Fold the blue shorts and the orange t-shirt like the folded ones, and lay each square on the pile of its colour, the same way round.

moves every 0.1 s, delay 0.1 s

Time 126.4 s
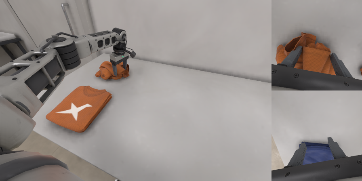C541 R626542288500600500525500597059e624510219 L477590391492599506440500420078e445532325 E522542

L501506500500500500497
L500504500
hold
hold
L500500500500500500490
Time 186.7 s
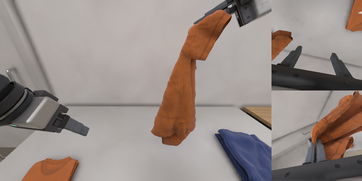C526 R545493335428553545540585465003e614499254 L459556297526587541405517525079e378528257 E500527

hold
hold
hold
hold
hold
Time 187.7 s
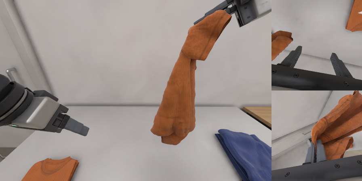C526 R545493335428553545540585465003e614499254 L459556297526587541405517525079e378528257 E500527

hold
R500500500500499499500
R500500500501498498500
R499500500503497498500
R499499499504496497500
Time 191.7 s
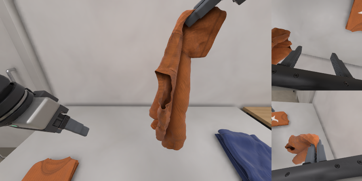C526 R536491330444567548513450585003e608496262 L459556297526587541405517525079e378528257 E500527

R499499499504495496500
R499500499503497497500
R499500499502498499500
R500499500501499500500
hold
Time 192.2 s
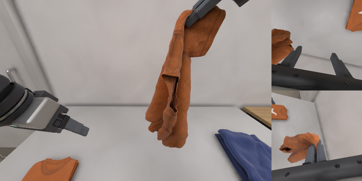C526 R535491329444567549502442582003e608497262 L459556297526587541405517525079e378528257 E500527

hold
hold
hold
hold
hold
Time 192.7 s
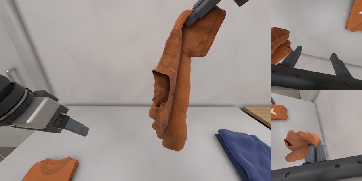C526 R535491329444567549502442582003e608497262 L459556297526587541405517525079e378528257 E500527

hold
hold
hold
hold
hold
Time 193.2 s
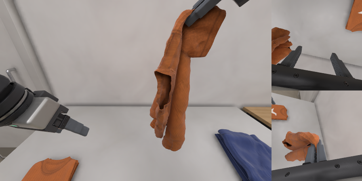C526 R535491329444567549502442582003e608497262 L459556297526587541405517525079e378528257 E500527

hold
hold
hold
hold
hold
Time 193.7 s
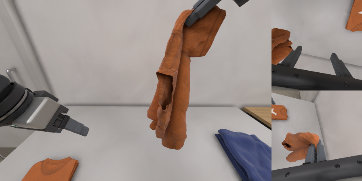C526 R535491329444567549502442582003e608497262 L459556297526587541405517525079e378528257 E500527

hold
hold
hold
hold
hold
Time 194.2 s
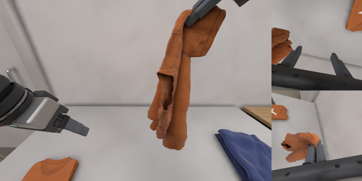C526 R535491329444567549502442582003e608497262 L459556297526587541405517525079e378528257 E500527

hold
hold
hold
hold
hold
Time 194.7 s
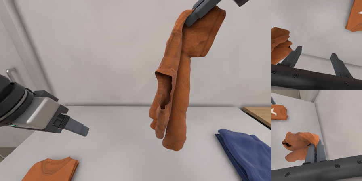C526 R535491329444567549502442582003e608497262 L459556297526587541405517525079e378528257 E500527

hold
hold
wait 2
R500500500500501500500 L500500500500500499500
L500501501500499498500
R499499501500502500500 L501501503499497497500
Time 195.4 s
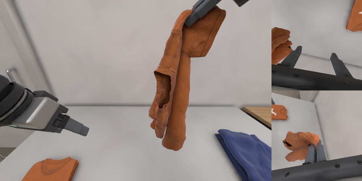C526 R535491329444567549503442582003e608497262 L459556297527587541405518524079e377529256 E500527

R499499501500504500500 L501502505499496496500
R500499502500505500500 L502502506499495494500
R500498502500505500500 L503502507498494493500
R499498502500506500500 L503503509497492491500
R499498502501508500500 L503504510498491489500
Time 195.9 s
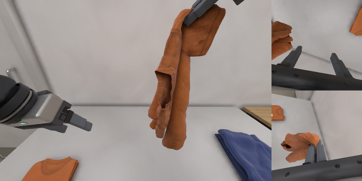C526 R535490330449567554511443581003e607495262 L460558301533585541406531513079e377531255 E500527

R499497502501509500500 L503504511498490488500
R499497503500510500500 L505503511497489487500
R499498504500510500500 L505504512496488487500
R498498503500510500500 L505504512496488487500
R499497502500511500500e492489495 L505504511497488487500
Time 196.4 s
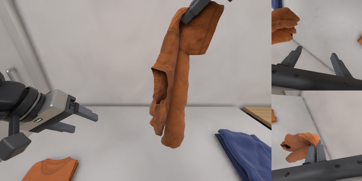C526 R534489332459567562524442578003e605492260 L463560306543579544414550493079e376533253 E500527

R499497502500510500500 L505504511497488486497
R499497503500510500500 L506503510497489486497
R499498503500510500500 L506503510497489487500e499502497
R499499503500510500500 L506504510497488487500e498501497
R499498502500510500500 L506503509497488487500
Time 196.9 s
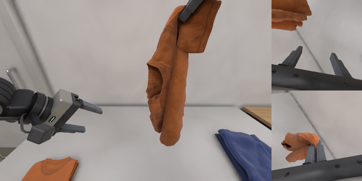C526 R533488333473567569540443571003e600486258 L466562313552569551436571470076e375536251 E500527

R499497502500510500500 L506503508497489486500
R499498502500510500500 L506503507497489486500
R500499502501511500500 L506503507496488487500
R500499501500510500500 L506503506496489487500
R500499501500510500500 L506503506494492486500
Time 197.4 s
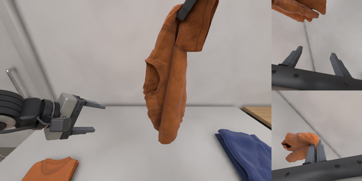C526 R533487335487567573553443562003e594481258 L470563317556558558465581453076e375538251 E500527

R499498502500510500500e489495504 L506503506492495485497
R499498501500510500500 L507502506491497485500
R499499501500510500500 L507502506490498485500
R500499501500510500500 L507502505490498485500
R500499501500510500500 L507503505491497485500
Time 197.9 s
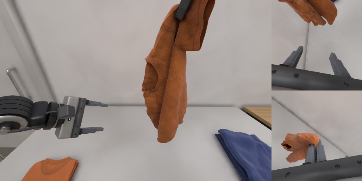C526 R533486335501567574564443551003e588478259 L473565320568550553492577437073e375541252 E500527

R499499501500510500500 L508503505491497485500
R500500500500510500500 L508502505491497484497
R500500500500510500500 L507502505491497484497
R500499500500509499500 L508502504490497485500
R500500500500506499500 L508502504490497485500
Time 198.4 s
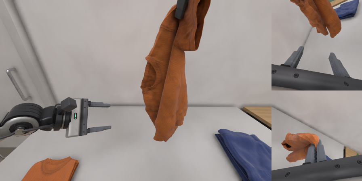C526 R533486336514567573572443539003e582475259 L477566323578539550515565426070e376543253 E500527

R500500500 L509502504491497485500
L509502504491497485500
L509502503491497485500e503505506
L508502503491497485500e503504506
L509501503491497485497
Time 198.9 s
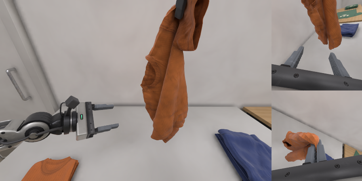C526 R533486335517567572573442536003e580475259 L482567325584522549537541417070e377547257 E500527

L509502502490498485500
L509502501490498486500e504516503
L508501502492497486500e505519503
L507501502493497487500e505519501
L507501500493498489500e505517501
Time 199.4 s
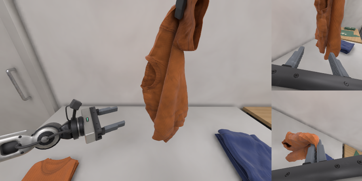C526 R533486335517567572573442536003e580475259 L487568326586507550549514414067e380556259 E500527

L506501500494499491500e504513501
L505500500496499493500e504511501
L504500500497499495500
L503501500498499496500
hold
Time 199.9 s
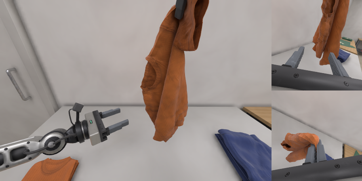C526 R533486335517567572573442536003e580475259 L490568326586501552552502414067e382560259 E500527

L500500500499500499500
hold
L500500500500500500500
hold
hold
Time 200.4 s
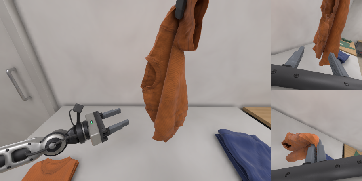C526 R533486335517567572573442536003e580475259 L490569326585500552552500415067e382561259 E500527

hold
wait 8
L503500500
L506500501500500500497
L511500502
L515500503
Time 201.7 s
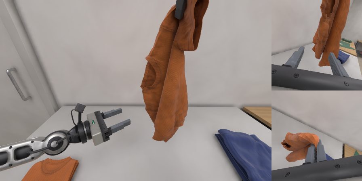C526 R533486335517567572573442536003e580475259 L493568327585500552552500415064e383559263 E500527

L517501504
L518501505
L518501506
L518501506
L518500506
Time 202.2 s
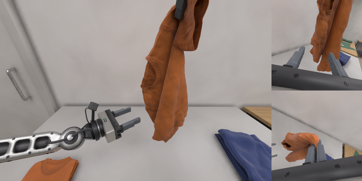C526 R533486335517567572573442536003e580475259 L503569330586500552552500414064e390556274 E500527

L517500507
L517500507
L517500507
L517500508
L516500509
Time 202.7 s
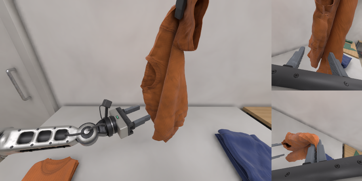C526 R533486335517567572573442536003e580475259 L511569333586500552552500414064e396555281 E500527

L515500509
L514500509
L510500507
L506500504
hold
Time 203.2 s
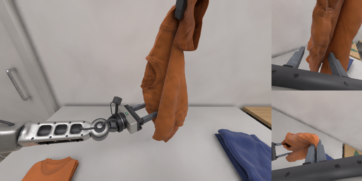C526 R533486335517567572573442536003e580475259 L519569338585500552552500415064e404555288 E500527

hold
hold
hold
hold
hold
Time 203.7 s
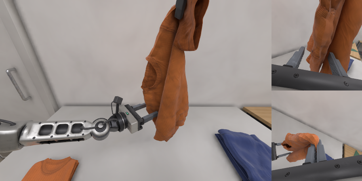C526 R533486335517567572573442536003e580475259 L519569338585500552552500415064e404555288 E500527

hold
hold
hold
hold
hold
hold
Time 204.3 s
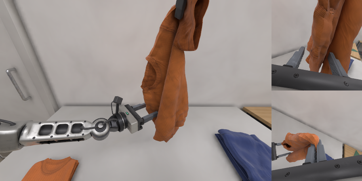C526 R533486335517567572573442536003e580475259 L519569338585500552552500415064e404555288 E500527

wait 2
L500500500500499500488
L501500501
L501499501500500500483
L501500501
L501500501500500500489
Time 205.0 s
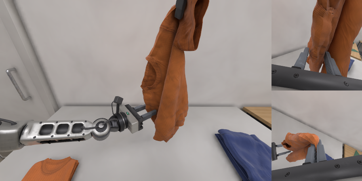C526 R533486335517567572573442536003e580475259 L519569338585500552552500415042e405555288 E500527

hold
L500500500500500500490
L501500500
L501500501500500500490
hold
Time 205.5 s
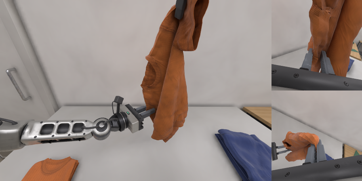C526 R533486335517567572573442536003e580475259 L520569338585500552552500415011e405555289 E500527

L501500500500500500495
L501500500500500500495
L501500501
hold
hold
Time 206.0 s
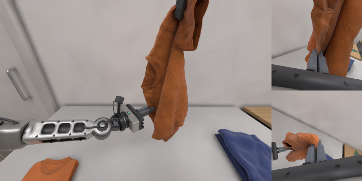C526 R533486335517567572573442536003e580475259 L520569339585500552552500415003e406555289 E500527

hold
hold
hold
hold
hold
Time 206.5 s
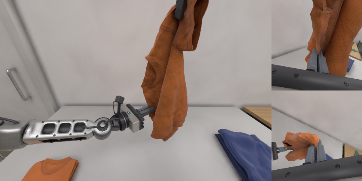C526 R533486335517567572573442536003e580475259 L520569339585500552552500415003e406555289 E500527

hold
hold
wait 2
R501500500500499500500 L499499500
R503500500 L497499500500500501500
R505500500500497501500 L494497499501500503500
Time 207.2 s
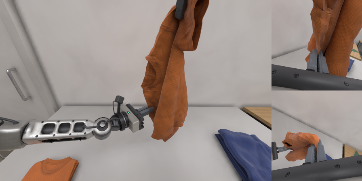C526 R533486335517567572573442537003e581475259 L520568339585501552552500415003e405554289 E500527

R507500500500496501500 L490496499501501505500
R510500500500494500500 L488494500501501506500
R512501499501493499500 L486493500502501508500
R514501499500492500500 L483490500502501509500
R515501500500491500500 L482488499502501510500
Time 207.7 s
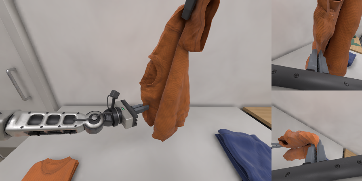C526 R538487335509567574569442544003e587477258 L513566339585509551551508414003e401545287 E500527

R514502500500491500500 L482488499502501511500
R514503500500491500500 L482488499502502511500
R514503499500490500500 L483487500502502511500
R513503499500490500500 L484487500502502510500
R512503500500491500500 L485486500502501510500
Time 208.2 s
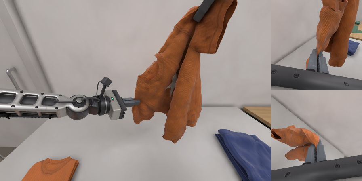C526 R547488335494567574559442557003e601485256 L503558338583525549544523413003e396521280 E500527

R512504500500491500500 L484485500502501511500
R512505500500490500500 L484484500502502511500
R512506499500490500500 L485484500502502511500
R511507500499491500500 L486483500502501511500
R511508500499491500500 L486481500502501510500
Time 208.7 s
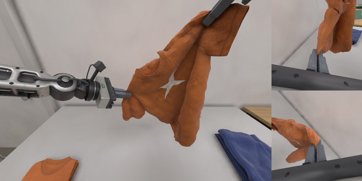C526 R553491335481567571547443567003e609493255 L494549338578540548536535413003e397501271 E500527

R510509500500491500500 L486481500502501510500
R509510499500490500500 L487481499502501511500
R508510499500490500500 L488480499502501511500
R507510500500491500500 L490480500502501511500
R505510500500491500500 L491480500502502510500e506486487
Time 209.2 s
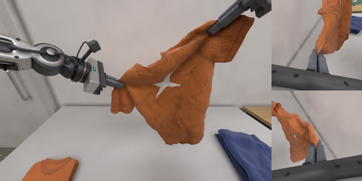C526 R558496335468567567534443574003e615501255 L487538338569553549526544414003e402488260 E500527

R504510500500491500500 L492479500502502510500e503491489
R503510500500490500500 L492479500502501510500e504492491
R503511500500490501500 L493479499502501511500e505492492
R504511500500491501500 L493479499502501511500e504494494
R503512500500491500500 L494478500502502510500e504495496
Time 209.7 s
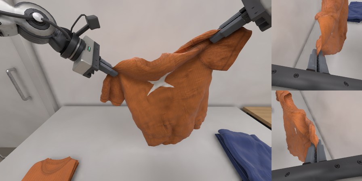C526 R560502335456567560521443579003e619507254 L483526337559564549514552416003e404483255 E500527

R502511500500490500500 L494478500502502510500e504496498
R501512500500491500500 L495479499502501510500e504497500
R501511500500492500500 L496480499502501510500e504498502
R501510499500492500500 L497482500502501509500e504498503
R501509500500494500500 L498486500502501506500e504499503
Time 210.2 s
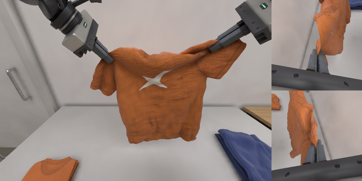C526 R561508335447567552508443581003e621511255 L480516337549572550503556417003e405482255 E500527

R501507500500496500500 L499489500501501505500e503499502
R500504500500497500500 L499492500e502500503
R500502500500498500500 L499495500501500502500e500501503
R500501500 L499498500
L500499500
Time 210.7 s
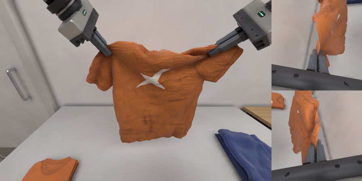C526 R561511335444567549503443582003e622513255 L480511337544574551498558418003e407482257 E500527

hold
hold
hold
hold
hold
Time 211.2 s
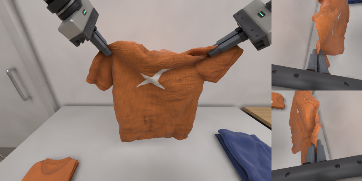C526 R561511335444567549503443582003e622513255 L480511337544574551498558418003e407482257 E500527

hold
hold
hold
hold
hold
hold
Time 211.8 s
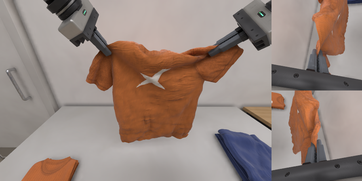C526 R561511335444567549503443582003e622513255 L480511337544574551498558418003e407482257 E500527

hold
hold
hold
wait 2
B493500500
B480500500
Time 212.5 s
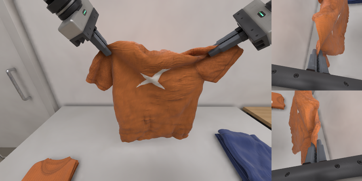C526 R561511335444567549503443582003e622513254 L480511337544574551498557418003e407482256 E500527

B466500500
B459500500
B463500500
B476500499
hold
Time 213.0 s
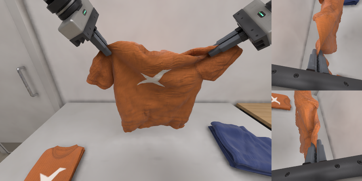C526 R561511335444566549503442582003e622513256 L480511337544574551498558419003e407482258 E500527

hold
hold
hold
hold
hold
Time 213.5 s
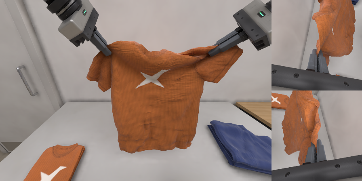C526 R561511335444567549503442582003e622513255 L480511337544574551498558418003e407482257 E500527

hold
R500500503 L500500503
R500500505501500500500 L500500506501500500500e499504507
R501502511 L500500511502500500500e498508512
R502503517502501499500 L499501517502500500500e499510515
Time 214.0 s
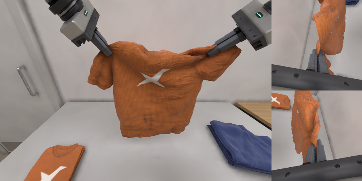C526 R561511337444566549503442581003e621513256 L480511339544574552498558419003e407483258 E500527

R502504522503501499500 L499501523503500500500e502510518
R502505526504500499500 L499502526503500500500
R502507528504501499500 L499503528504500500500
R502507528504501499500 L500503529504500500500
R502508528504501499500 L499503528504500499500
